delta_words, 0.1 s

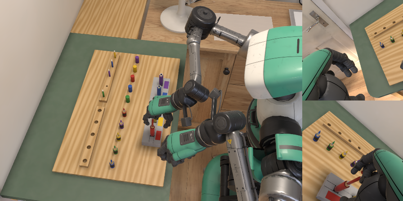R 17 991 644, -7 100 1, -99 -7 14, 31, tips 15 15 125, 15 78 126, 6 44 74, -10 39 65, -21 39 59. L 75 841 443, 1 100 1, 100 -1 -1, 42, tips 15 -18 124, 23 -75 125, 6 -75 125, -10 -40 66, -21 -39 59. Base. Camera 1121, 0 80 60, 100 0 0

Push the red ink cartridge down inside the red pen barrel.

R left 1 down 11 tipaway 0t500500500i500500500m500500500r500501501l500500501 Lt500501500i500500500m500500500r500500500l500500500 B500500500
